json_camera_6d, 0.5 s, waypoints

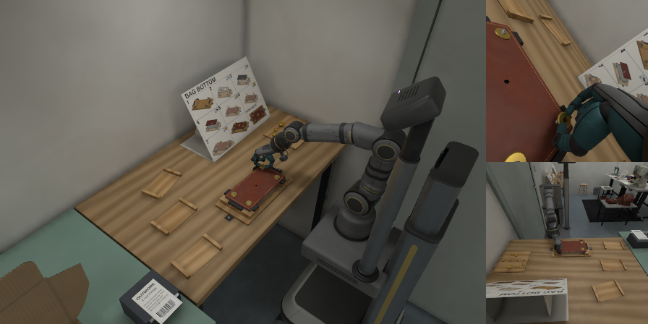R 74 19 1449, -1 76 65, -92 -26 29, 8, tips 14 24 91, 15 52 91, 6 37 55. Base. Camera 1006, 1 -76 -65
{"arm": {"position": [0.074, 0.019, 1.449], "rotation": [-0.386, 0.596, -0.704, -0.923, -0.256, 0.289], "gripper": 0.008, "thumb": [0.014, 0.024, 0.091], "index": [0.015, 0.052, 0.091], "middle": [0.006, 0.037, 0.055]}, "base": [0.000, 0.000, 0.000]}

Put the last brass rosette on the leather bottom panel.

{"arm": {"position": [0.074, 0.025, 1.454], "rotation": [-0.390, 0.598, -0.700, -0.921, -0.260, 0.290], "gripper": 0.005, "thumb": [0.014, 0.026, 0.090], "index": [0.015, 0.049, 0.090], "middle": [0.006, 0.037, 0.055]}, "base": [0.000, -0.001, 0.000]}
